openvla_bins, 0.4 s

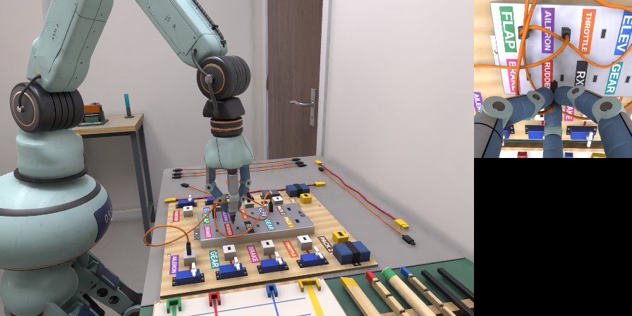R -12 96 628, 4 95 31, 94 6 -32, 2, tips 0 -8 147, 9 5 147, -7 4 147. Base. Camera 367, -4 -95 -31

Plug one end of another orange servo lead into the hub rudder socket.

136 135 132 128 128 128 0 128 128 128 128 128 128 128 128 128 128 128 128
